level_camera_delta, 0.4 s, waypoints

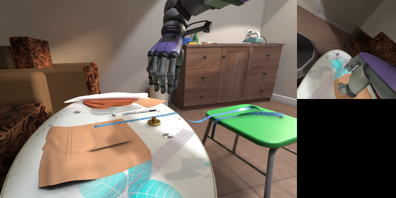R 56 86 402, -1 100 -2, -40 -2 -92, 45, tips 15 17 122, 21 78 123, 4 78 123, -12 79 120, -27 78 107. Camera 733, -1 29 96, 100 2 0

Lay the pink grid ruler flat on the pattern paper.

R500598500500500500499t500500500i500500500m500500500r500500500l500500500
